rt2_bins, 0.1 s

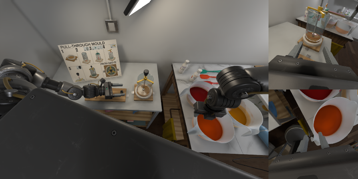R 385 -257 177, 3 -17 -98, 12 -98 18, 36. L 410 233 115, 56 -77 -31, -81 -58 0, 70. Base. Head 21 59. Camera 113 26 705, 48 19 -86, 36 -93 0

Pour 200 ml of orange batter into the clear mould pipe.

0 128 127 124 128 128 128 172 128 128 128 128 128 128 93 128 128 128 128 128
